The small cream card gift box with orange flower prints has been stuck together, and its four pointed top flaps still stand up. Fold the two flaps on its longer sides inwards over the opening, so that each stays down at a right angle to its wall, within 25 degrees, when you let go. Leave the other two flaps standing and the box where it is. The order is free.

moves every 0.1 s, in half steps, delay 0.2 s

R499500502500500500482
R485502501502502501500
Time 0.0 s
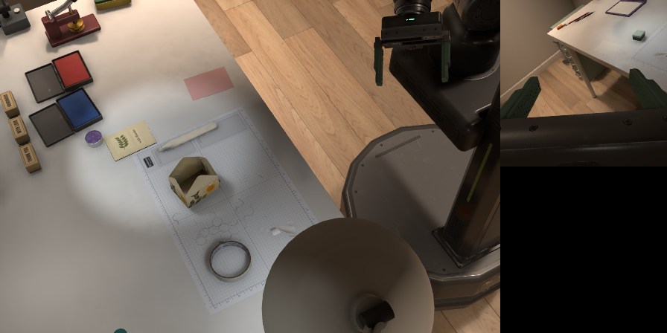C556 R561733454490533406405525519110e597624512

R462504499506506500500
R436508496511508498500
R413512494513512498500
R400516494515514499500
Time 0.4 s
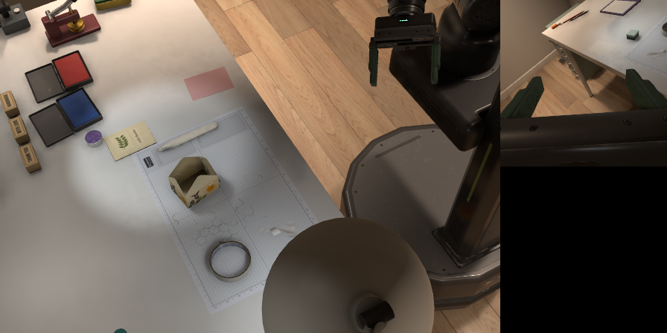C556 R555733453488536408405524522093e596624512

R398516495518514498500
R398516495518514498500
R398516493517516500500
R396518492517516500500
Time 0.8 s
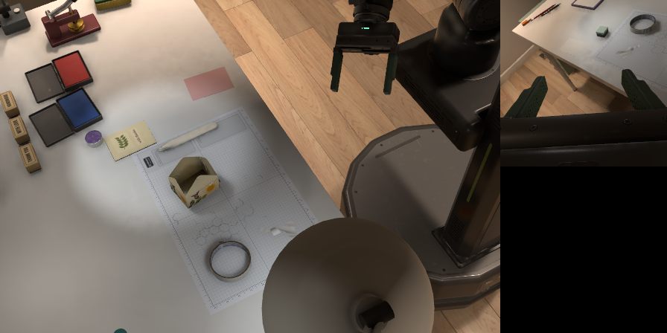C556 R531737452480548415409522535092e587625509

R399520491517514500500
R399522491518514498500
R402522490518516498500
R402522488517516500500
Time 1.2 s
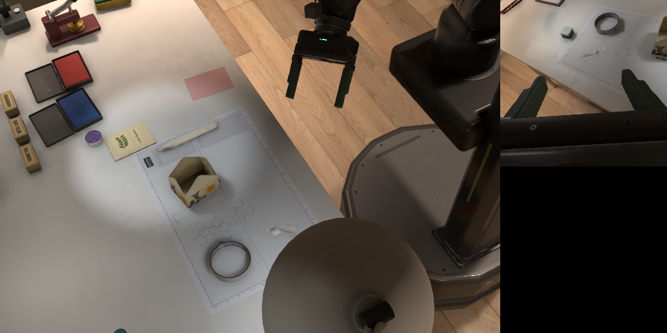C556 R512741450473557423413518545092e579627506

R402524488515514499500
R403526486515514499500
R404530484517516500500
R407532481517516500500
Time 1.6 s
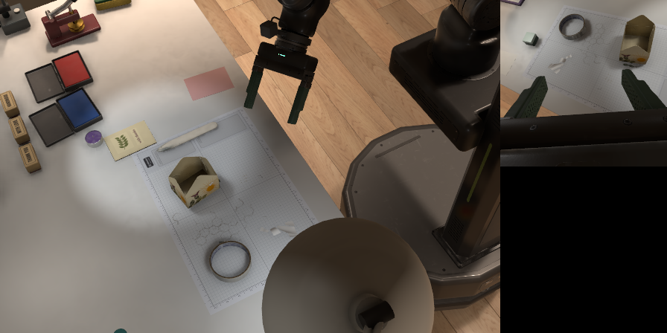C556 R488747446465568435419513557092e565633498

R409534480518514498500
R413540477518514498500
R415544471517514500500
R429542472515514501500
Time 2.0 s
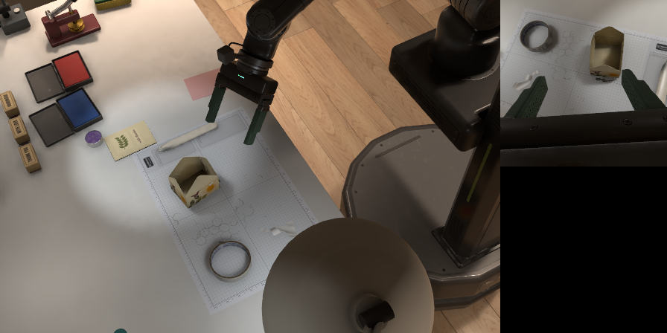C556 R470753442461575446425507565092e556638491

R451536478513510500500
R473522486508506501500
hold
hold
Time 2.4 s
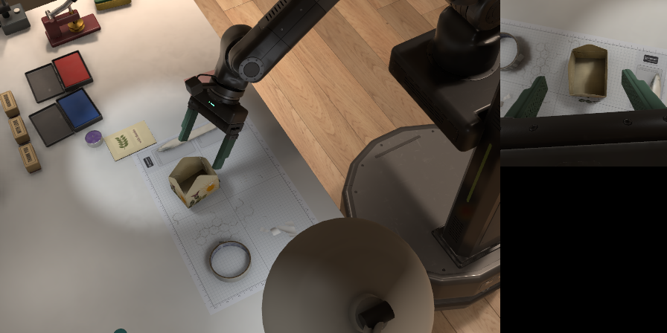C556 R456762436457580458430500572092e545649479

hold
R501500503
R501500503
R502500505
hold
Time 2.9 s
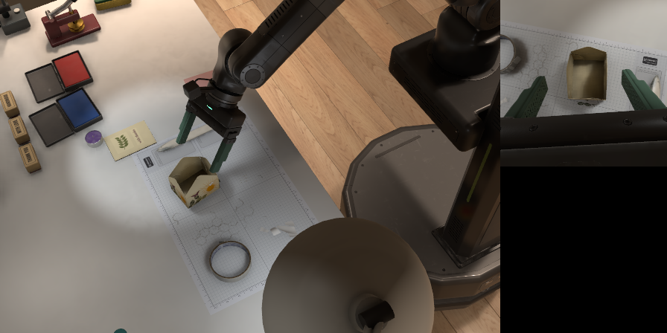C556 R456762436456580458431500572092e545649479

hold
R498502499500500500460
R486524491500500500460
R473548482500498500460
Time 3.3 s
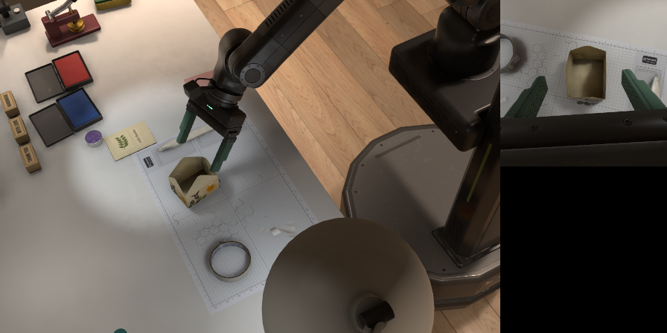C556 R456762436456580458431500572092e544649479

R473550482
R481534487500500500460
R493516495500500500478
R498506499
